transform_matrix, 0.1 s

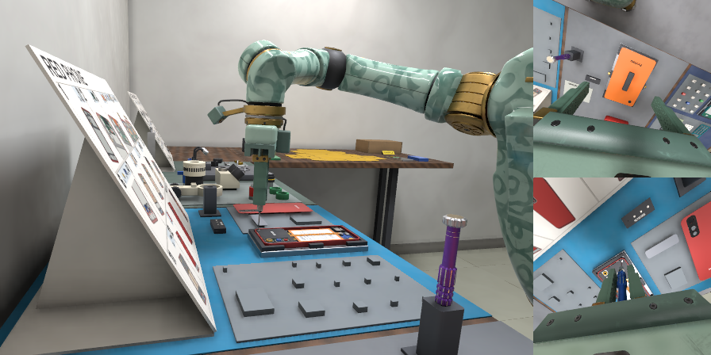R 559 -305 77, 1 0 -100, -47 -88 0, 19. L 535 225 234, 0 0 -100, 0 100 0, 110. Base. Camera 807 268 221, -40 -90 -18, -91 40 5
right matrix: 0.880 -0.474 0.006 0.559 -0.474 -0.880 0.000 -0.305 0.005 -0.003 -1.000 0.077; gripper: 0.019
left matrix: -1.000 -0.001 -0.001 0.535 -0.001 1.000 0.000 0.225 0.001 0.000 -1.000 0.234; gripper: 0.110
base: 0.000 0.000 0.000

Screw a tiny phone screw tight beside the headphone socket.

right matrix: 1.000 0.030 0.002 0.559 0.030 -1.000 -0.006 -0.306 0.002 0.006 -1.000 0.073
left matrix: -1.000 -0.001 -0.001 0.535 -0.001 1.000 0.000 0.224 0.001 0.000 -1.000 0.234
